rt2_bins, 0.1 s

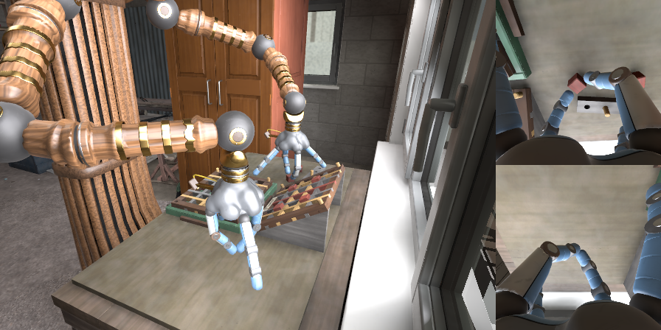R 628 -364 88, 0 0 -100, 77 64 -1, 0, tips 0 -9 178, 131 0 169, 0 7 178, -131 0 169. L 644 191 51, 0 0 -100, -56 83 1, 34, tips 0 27 179, 146 0 157, 0 -27 179, -146 0 157. Base. Camera 845 -893 531, -31 87 -38, 94 33 -1

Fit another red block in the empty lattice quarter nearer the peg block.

0 128 128 128 128 128 128 255 128 128 128 128 128 128 128 128 128 128 128 128 128 128 126 128 128 128 211 128 128 128 128 128 128 128 128 128 128 128 128 128 128 128
